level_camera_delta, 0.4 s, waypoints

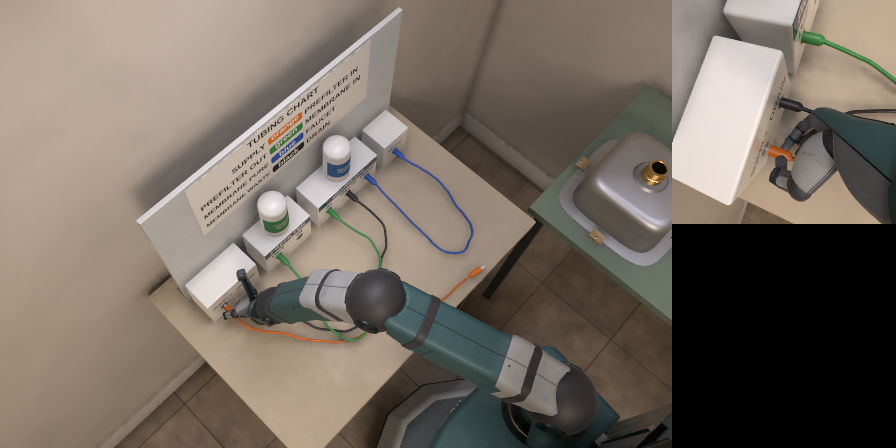R -237 1466 437, -82 55 -11, 46 77 43, 2, tips 18 34 106, 18 57 108, 7 45 63. Camera 2287, 1 91 42, 100 -1 0

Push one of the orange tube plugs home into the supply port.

R487496510500501500498t504527480i507472476m500499500
